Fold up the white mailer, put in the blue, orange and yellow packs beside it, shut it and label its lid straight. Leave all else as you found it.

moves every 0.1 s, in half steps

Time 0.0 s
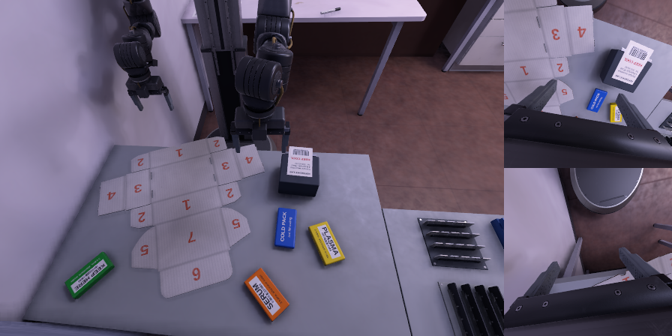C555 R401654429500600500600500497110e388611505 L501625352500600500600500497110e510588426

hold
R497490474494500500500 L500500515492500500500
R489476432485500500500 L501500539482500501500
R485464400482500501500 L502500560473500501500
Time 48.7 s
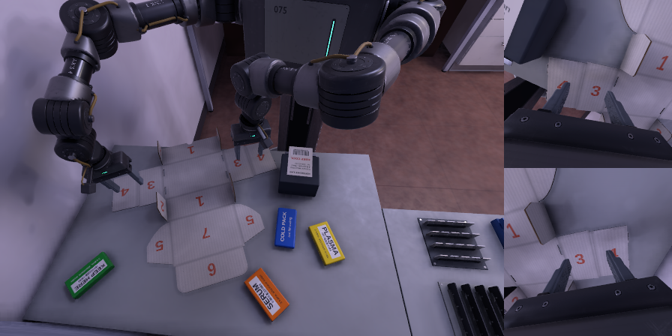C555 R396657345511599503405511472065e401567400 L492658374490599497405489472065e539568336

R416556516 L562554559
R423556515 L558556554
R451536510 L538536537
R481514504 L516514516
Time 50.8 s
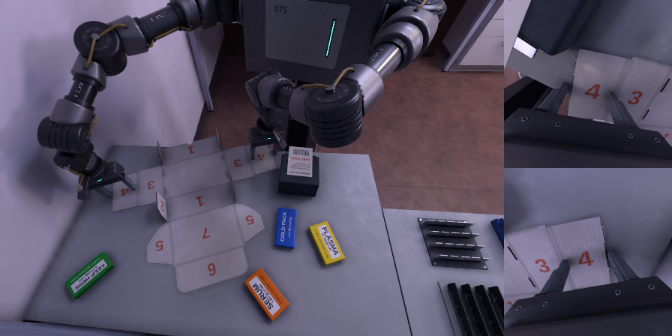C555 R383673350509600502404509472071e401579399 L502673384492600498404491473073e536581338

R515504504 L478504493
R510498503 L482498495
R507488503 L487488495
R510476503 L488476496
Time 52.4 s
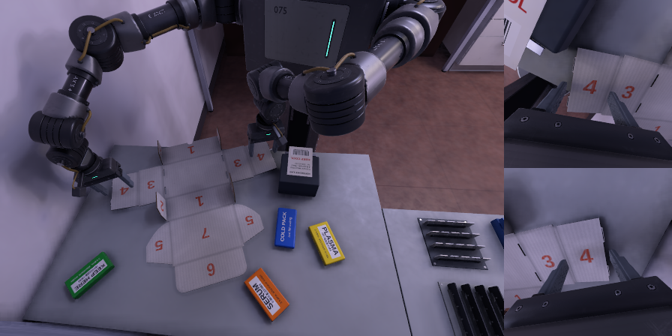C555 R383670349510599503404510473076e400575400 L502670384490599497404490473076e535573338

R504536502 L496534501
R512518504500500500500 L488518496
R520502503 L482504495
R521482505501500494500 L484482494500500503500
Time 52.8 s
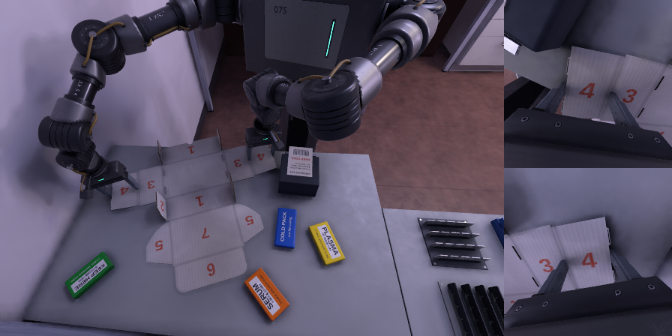C555 R385673350509600503404510473078e400578400 L500673384491600497404490473078e534577339

R515464504503500490493 L485464496499498508493
R518454505504498485500 L481452494496498515500
R522454504505498482475 L481454494494500519479
R526462506505500479500 L478460493493500522500
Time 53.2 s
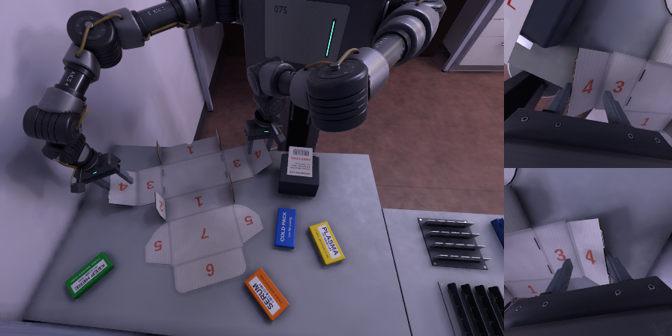C555 R387663351518598505406519472055e400573400 L498664383482598494406481473056e535571338

R525476507507500478474 L474470491495500521476
R518488505506500481500 L477484492495500518500
R518500505506500484473 L481498494496500515473
R515514504504500488500 L488514496498500514500
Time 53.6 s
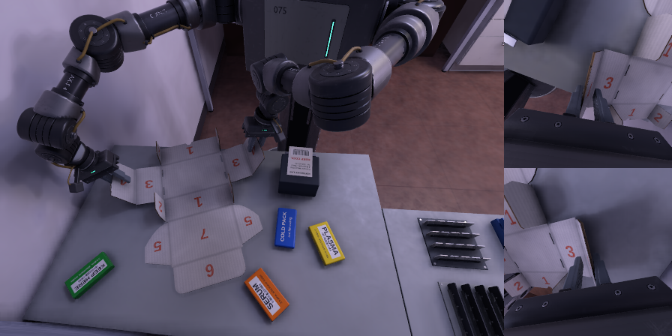C555 R391662352530595508409531474015e403574397 L494662382471595492408470474015e536570337

R510522503503500490480 L492522499498500511479e499520498
R504518502 L496518498497500507500
hold
hold
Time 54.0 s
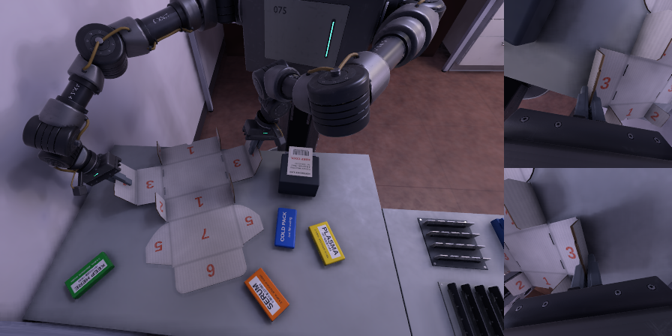C555 R392665352533594509410535474003e405577394 L493665381466594491410465474003e536572337

hold
L503498500
hold
hold
hold
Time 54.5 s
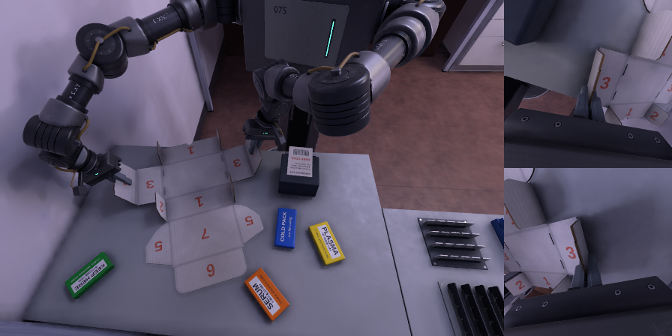C555 R392665352533594509410535474003e405577394 L493664381466594491410465474003e536572337

R501486502499500506500 L500488500501498494500
R504474502499500508500 L496476498503500490500
R511466509496502512500 L497468490504504488500
R520466515498506514500 L503468480502508486500
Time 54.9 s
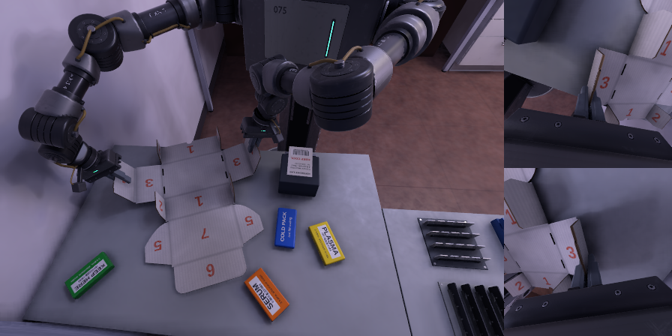C555 R393661353529595508408530475003e401573399 L492661381471596493408470475003e537568337

R533466519498512514500e454460570 L512468465502512489500
R542470524498518511500 L517470454500516490500
R552472529499522508500 L524474444500522490500
R556472531500522507500 L526474443500524490500
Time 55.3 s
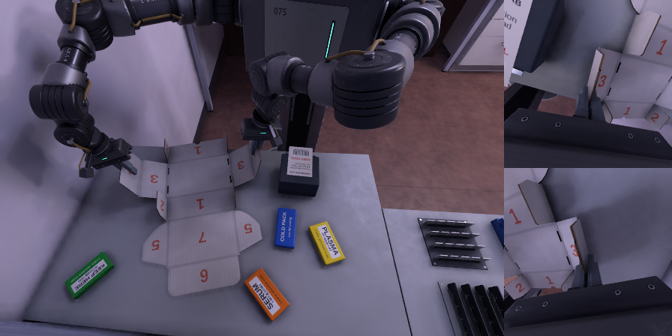C555 R400655357521598503403521486003e392567413 L496655372479598497403479486003e545563332

R561474531500524507500 L521476443501524492500
R561478528500522507500e491472526 L515476448501522492500
R561478521501518509500 L504478458499518491500
R558476513500514510500 L491478470497514490500
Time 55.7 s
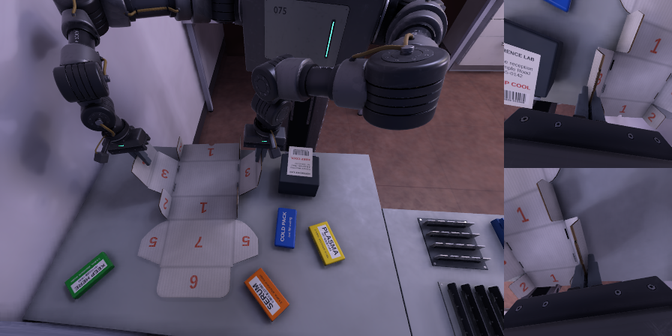C555 R412650362514599499401514501003e390562419 L499650362485599501401485501003e554558327

R559476507500506514500 L470478485498508484500
R560476502501502519500e530460456 L448476495498502480500
R565482498502498520500e542452441 L435482505498498480500
R569488498504498519500e549456434 L430488505498498480500
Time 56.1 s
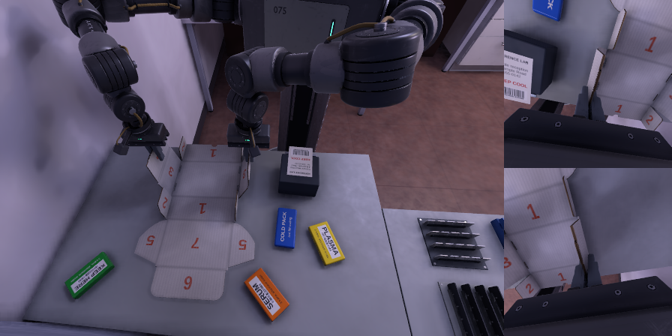C555 R424645363501600499400501505003e394555413 L490645360499600501400499505003e543554335

R562496498503498515500e546462443 L441496503497500485500
R543500499501498509500e537472459 L455504502497500492500
R514502500503500500500e511492488 L483508500497500500500
R487500499500500490500e483506522 L510508497497500510500
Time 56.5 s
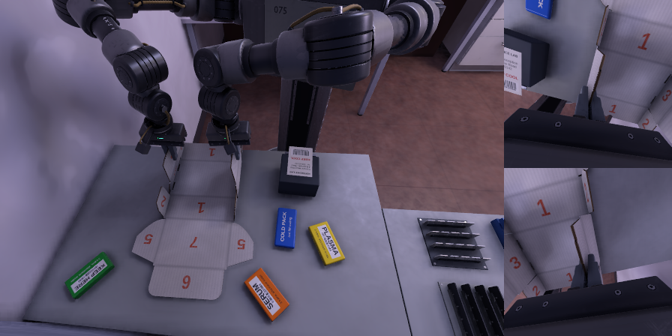C555 R433645363493600500400493505003e401550404 L482644361507600501400507505003e532553344

R450502501500500473500e448524569 L548512495498500528500
R422508504500500456511e432546595 L579518493500500544512
R410520505500500441500 L593528493503500559500
R417532504498500438540 L585534496503500564540
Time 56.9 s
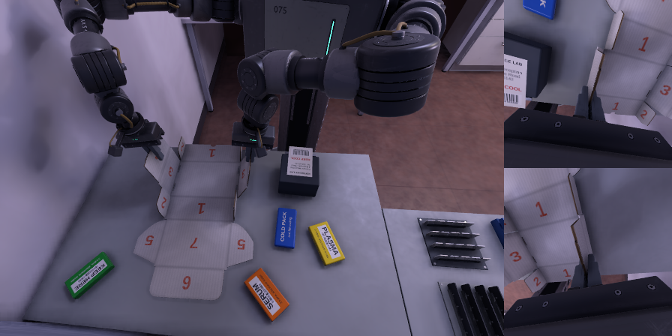C555 R420646363520598500402520504008e390558419 L494647360481598500402481506008e554557327

R436532503496502449540 L568530499505498553540
R460520502497500468536 L544518500504498534536
R474486501498500487500 L527488500e554508486
R474458501499500498517 L526460502500500503516e532458497
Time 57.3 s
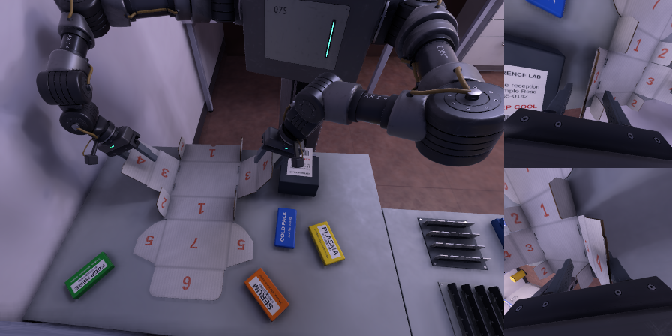C555 R410650364545589498411545504058e387564424 L505650359455590502411455504058e577568318

R472438502500500503500 L526442502500500497500
R476436505502500506500 L526438502501500494503
R496446501502500516500 L512448499501500487500
R518460497501500526500 L492460499499500478500
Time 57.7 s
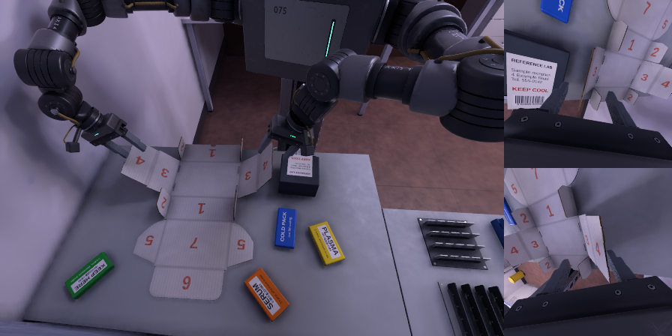C555 R406638364540592498409540504068e388557426 L509639359459591502409459504070e580555319

R533474499501500533500 L471472501498500470500
R540482504503502535500 L458480503497500465500
R552490515504520534500e510472493 L446488499497500468500
R563498527504542529500e508478497 L437492493498500472500
